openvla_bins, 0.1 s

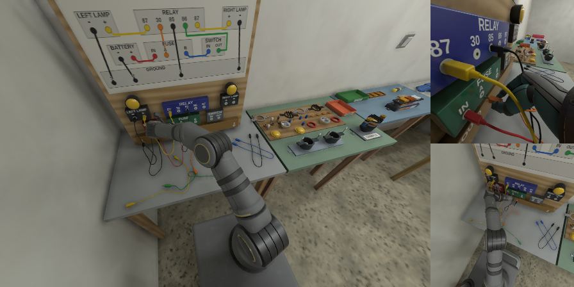R -180 -83 800, -17 4 98, 96 -21 18, 3, tips 13 27 105, 14 48 105, 5 38 55. Base. Head -15 48. Camera 670, 0 -67 -74

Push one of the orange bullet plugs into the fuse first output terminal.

128 128 128 128 128 128 0 128 128 128 128 128 128 128 128 128 128 128 128 128 128
